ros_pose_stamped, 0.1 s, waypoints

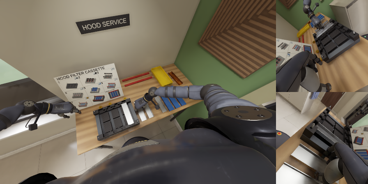R 377 -124 17, -1 -1 -100, -7 100 -1, 24, tips 15 20 124, 15 74 125, 6 44 72, -10 40 64, -21 39 57. L 439 329 137, 0 0 -100, -7 100 0, 40, tips 15 -9 124, 15 -84 126, 6 -44 74, -10 -40 66, -21 -39 60. Base. Head -18 58. Camera 116 -21 747, 50 -16 -85, -31 -95 0
right_pose: {position: {x: 0.3765, y: -0.1235, z: 0.0172}, orientation: {x: 0.033, y: -0.999, z: 0.003, w: 0.003}}
right_gripper: {position: 0.0241}
right_thumb: {thumb_x: 0.0153, thumb_y: 0.0197, thumb_z: 0.1242}
right_index: {index_x: 0.0151, index_y: 0.0739, index_z: 0.1251}
right_middle: {middle_x: 0.0062, middle_y: 0.0437, middle_z: 0.0716}
right_ring: {ring_x: -0.0098, ring_y: 0.0402, ring_z: 0.0637}
right_little: {little_x: -0.0210, little_y: 0.0390, little_z: 0.0571}
left_pose: {position: {x: 0.4385, y: 0.3288, z: 0.1372}, orientation: {x: -0.037, y: 0.999, z: 0.000, w: 0.001}}
left_gripper: {position: 0.0397}
left_thumb: {thumb_x: 0.0151, thumb_y: -0.0092, thumb_z: 0.1243}
left_index: {index_x: 0.0148, index_y: -0.0840, index_z: 0.1257}
left_middle: {middle_x: 0.0062, middle_y: -0.0437, middle_z: 0.0738}
left_ring: {ring_x: -0.0096, ring_y: -0.0400, ring_z: 0.0662}
left_little: {little_x: -0.0210, little_y: -0.0390, little_z: 0.0596}
base: {forward: 0.0000, left: 0.0000, turn_left: 0.000}
head: {pan: -0.315, tilt: 1.013}

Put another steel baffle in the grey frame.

right_pose: {position: {x: 0.3765, y: -0.1234, z: 0.0353}, orientation: {x: 0.033, y: -0.999, z: 0.003, w: 0.003}}
right_gripper: {position: 0.0095}
right_thumb: {thumb_x: 0.0159, thumb_y: 0.0311, thumb_z: 0.1218}
right_index: {index_x: 0.0163, index_y: 0.0618, index_z: 0.1231}
right_middle: {middle_x: 0.0061, middle_y: 0.0437, middle_z: 0.0696}
right_ring: {ring_x: -0.0098, ring_y: 0.0402, ring_z: 0.0616}
right_little: {little_x: -0.0204, little_y: 0.0400, little_z: 0.0549}
left_pose: {position: {x: 0.4384, y: 0.3283, z: 0.1373}, orientation: {x: -0.037, y: 0.999, z: 0.001, w: 0.003}}
left_gripper: {position: 0.0395}
left_thumb: {thumb_x: 0.0150, thumb_y: -0.0089, thumb_z: 0.1243}
left_index: {index_x: 0.0148, index_y: -0.0842, index_z: 0.1257}
left_middle: {middle_x: 0.0063, middle_y: -0.0435, middle_z: 0.0734}
left_ring: {ring_x: -0.0097, ring_y: -0.0400, ring_z: 0.0658}
left_little: {little_x: -0.0210, little_y: -0.0386, little_z: 0.0600}
base: {forward: 0.0000, left: 0.0000, turn_left: -0.001}
head: {pan: -0.318, tilt: 1.011}
